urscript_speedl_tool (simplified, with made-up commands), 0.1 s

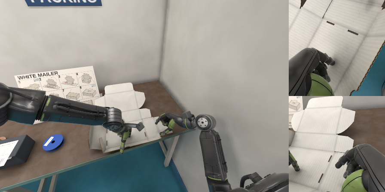R 79 501 345, -69 70 -19, -27 0 96, 34, tips 15 13 124, 15 80 125, 6 44 74, -10 40 66, -21 39 60. L -93 544 287, -7 94 -35, -21 -35 -91, 71, tips 16 13 123, 13 -101 125, 6 -43 74, -10 -40 66, -21 -39 59. Base. Head -18 40. Camera 1429, 0 64 77, 100 0 0

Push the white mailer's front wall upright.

right: speedl(in_tool([0.004, -0.005, 0.000, 0.00, 0.00, 0.00]), a=5)
right: rq_move(165)
right: set_thumb([0.000, 0.000, 0.000])
right: set_index([0.000, 0.000, 0.000])
right: set_middle([0.000, 0.000, 0.000])
right: set_ring([0.000, 0.000, 0.000])
right: set_little([0.000, 0.000, 0.000])
left: speedl(in_tool([-0.026, -0.002, 0.002, -0.14, -0.19, 0.46]), a=5)
left: rq_move(65)
left: set_thumb([0.000, 0.000, 0.000])
left: set_index([0.003, -0.018, -0.011])
left: set_middle([0.000, 0.000, 0.000])
left: set_ring([0.000, 0.000, 0.000])
left: set_little([0.000, 0.000, 0.000])
set_base([0.000, 0.000, 0.00])
set_head([0.00, 0.00])
